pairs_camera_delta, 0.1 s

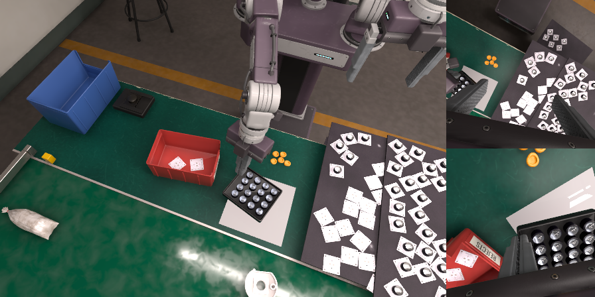R 51 59 777, -12 65 75, 79 52 -32, 2. L 323 -147 555, -1 50 87, 99 10 -4, 110. Camera 766, 1 -50 -87

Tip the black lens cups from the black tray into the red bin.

R: position x=+1 y=-2 z=-2 rotation rx=-0.6 ry=-0.1 rz=+0.3 grip=-2 | L: position x=+0 y=+0 z=+0
